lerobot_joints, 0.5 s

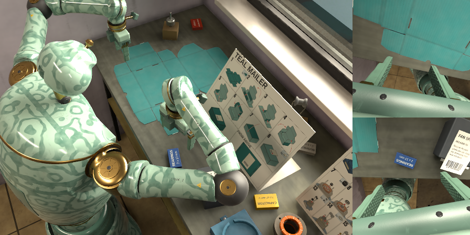R joints 118 59 -73 135 -111 132 -148, 343 -227 196, 0 0 -100, 0 -100 0, 110. L joints 123 54 -98 110 143 -112 80, 476 245 150, -1 -5 -100, -22 -98 5, 72. Torso joints 235. Base. Camera -88 -685 1116, 41 44 -80, 73 -68 0
{"right_j1.pos": 117.9, "right_j2.pos": 59.1, "right_j3.pos": -73.2, "right_j4.pos": 135.2, "right_j5.pos": -110.9, "right_j6.pos": 132.1, "right_j7.pos": -147.5, "right_grip.pos": 100, "left_j1.pos": 122.9, "left_j2.pos": 53.9, "left_j3.pos": -97.8, "left_j4.pos": 110.0, "left_j5.pos": 143.3, "left_j6.pos": -112.5, "left_j7.pos": 80.2, "left_grip.pos": 66, "t1.pos": 234.5, "forward.pos": 0.0, "left.pos": 0.0, "turn_left.pos": 0.0}

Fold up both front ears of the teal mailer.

{"right_j1.pos": 117.9, "right_j2.pos": 59.2, "right_j3.pos": -73.3, "right_j4.pos": 135.2, "right_j5.pos": -110.9, "right_j6.pos": 132.1, "right_j7.pos": -147.6, "right_grip.pos": 100, "left_j1.pos": 113.5, "left_j2.pos": 60.4, "left_j3.pos": -95.3, "left_j4.pos": 101.2, "left_j5.pos": 136.1, "left_j6.pos": -111.6, "left_j7.pos": 59.7, "left_grip.pos": 46, "t1.pos": 234.6, "forward.pos": 0.1, "left.pos": -0.1, "turn_left.pos": 0.0}
